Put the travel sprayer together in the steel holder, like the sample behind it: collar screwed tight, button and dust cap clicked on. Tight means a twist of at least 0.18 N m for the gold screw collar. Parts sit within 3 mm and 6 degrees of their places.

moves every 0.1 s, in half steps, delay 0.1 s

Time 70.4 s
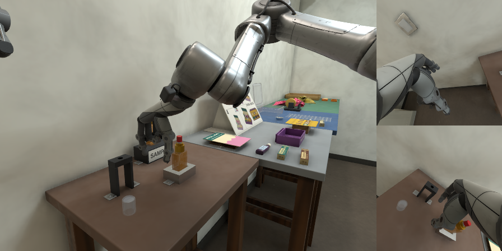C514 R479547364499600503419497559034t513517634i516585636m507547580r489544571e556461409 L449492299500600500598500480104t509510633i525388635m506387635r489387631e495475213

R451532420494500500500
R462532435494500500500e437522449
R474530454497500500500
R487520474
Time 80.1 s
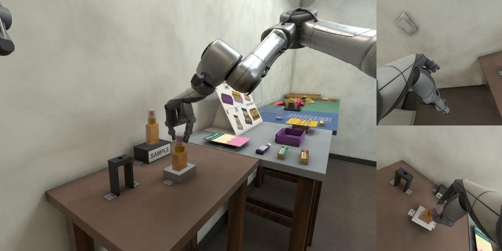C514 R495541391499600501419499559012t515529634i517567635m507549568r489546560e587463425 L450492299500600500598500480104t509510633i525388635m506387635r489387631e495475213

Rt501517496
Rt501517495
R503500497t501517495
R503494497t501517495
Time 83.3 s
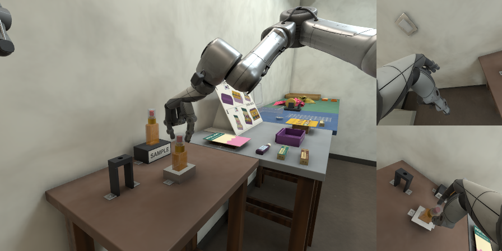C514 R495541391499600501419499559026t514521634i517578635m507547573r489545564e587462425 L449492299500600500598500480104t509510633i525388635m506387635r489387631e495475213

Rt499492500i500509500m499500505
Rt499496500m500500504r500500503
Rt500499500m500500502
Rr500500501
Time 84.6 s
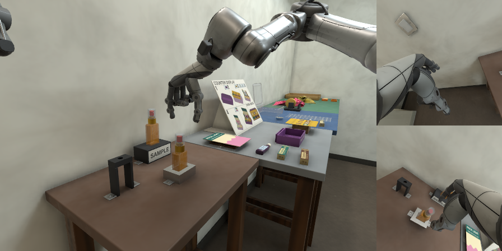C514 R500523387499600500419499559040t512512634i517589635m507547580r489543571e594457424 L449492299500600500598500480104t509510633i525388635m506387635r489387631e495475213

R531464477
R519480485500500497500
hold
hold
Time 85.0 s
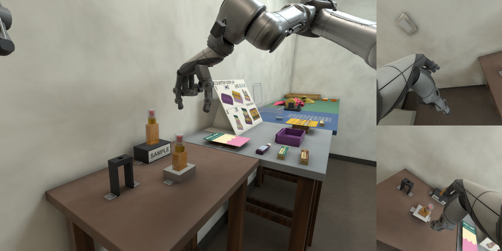C514 R504518384500600500419500559040t512512634i517589635m507547580r489543571e597455424 L449492299500600500598500480104t509510633i525388635m506387635r489387631e495475213

hold
hold
hold
hold
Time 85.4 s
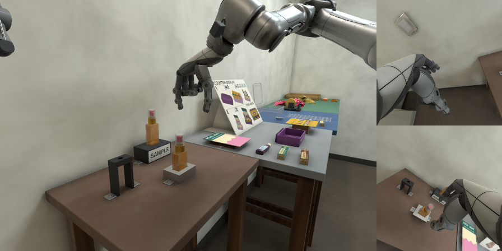C514 R504518384500600500419500559040t512512634i517589635m507547580r489543571e597455424 L449492299500600500598500480104t509510633i525388635m506387635r489387631e495475213

hold
hold
hold
hold
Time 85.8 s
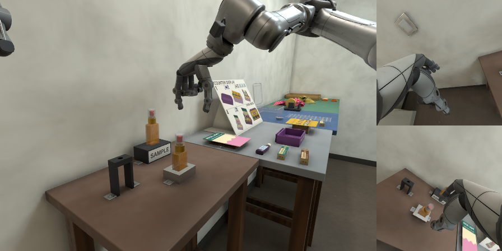C514 R504518384500600500419500559040t512512634i517589635m507547580r489543571e597455424 L449492299500600500598500480104t509510633i525388635m506387635r489387631e495475213

done
